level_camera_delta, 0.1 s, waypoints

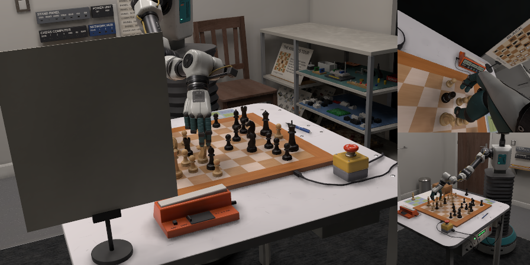R -17 485 1325, -3 100 1, -1 1 -100, 45, tips 15 17 125, 24 77 125, 6 77 125, -10 40 66, -22 40 59. Base. Camera 591, -2 33 94, 100 7 0

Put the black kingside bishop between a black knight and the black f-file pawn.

R512500495499497497499t500500500i500500500m500499500r500500500l500500500 B500499501
